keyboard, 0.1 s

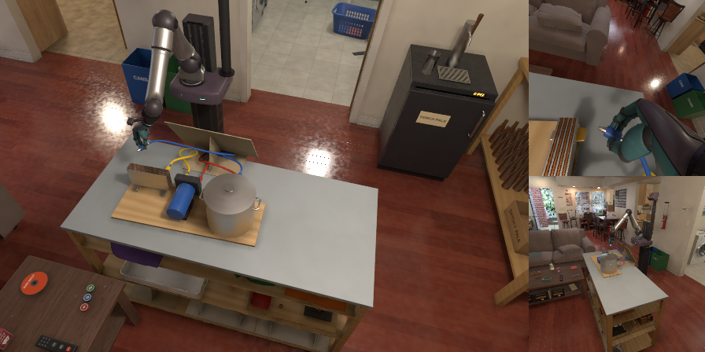R -518 1144 1184, 5 95 -30, -78 23 58, 15, tips 16 32 124, 23 62 125, 7 62 125, -10 43 56, -22 42 51. Base. Camera 1325, 3 75 66, 100 -4 0

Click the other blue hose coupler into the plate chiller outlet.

> a1 f9 w2 k1 q3 l2 x14
